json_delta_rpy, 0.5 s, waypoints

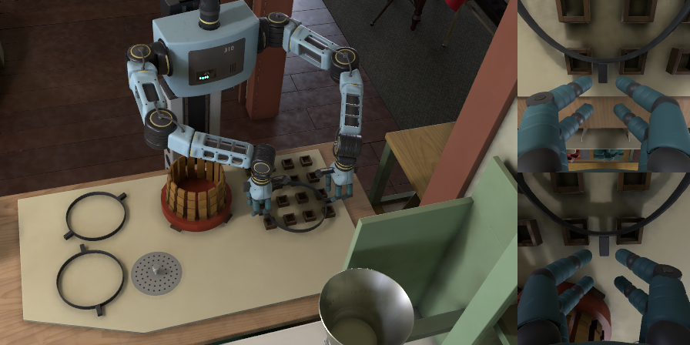R 541 -44 938, 0 0 -100, 98 -19 0, 25, tips 18 -20 131, 19 21 131, -19 21 131, -19 -21 131. L 590 215 937, 0 0 -100, -98 19 0, 25, tips 19 21 131, 19 -20 131, -19 -21 131, -19 20 131. Base. Camera 1536 -658 2455, -56 34 -76, 44 89 7

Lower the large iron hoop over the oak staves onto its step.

{"right": {"position": {"x": -1.0, "y": 0.1, "z": -29.1}, "rotation": {"roll": 0.1, "pitch": -0.5, "yaw": -0.3}, "grip": 0.06, "thumb": {"thumb_x": 0.0, "thumb_y": 8.6, "thumb_z": 0.0}, "index": {"index_x": 0.0, "index_y": -9.7, "index_z": 0.0}, "middle": {"middle_x": 0.0, "middle_y": -6.8, "middle_z": 0.0}, "ring": {"ring_x": 0.0, "ring_y": 6.9, "ring_z": 0.0}}, "left": {"position": {"x": 1.6, "y": -1.3, "z": -29.5}, "rotation": {"roll": -0.1, "pitch": -0.2, "yaw": -0.2}, "grip": 0.06, "thumb": {"thumb_x": 0.0, "thumb_y": -10.0, "thumb_z": 0.0}, "index": {"index_x": 0.0, "index_y": 9.6, "index_z": 0.0}, "middle": {"middle_x": 0.0, "middle_y": 6.9, "middle_z": 0.0}, "ring": {"ring_x": 0.0, "ring_y": -9.6, "ring_z": 0.0}}}
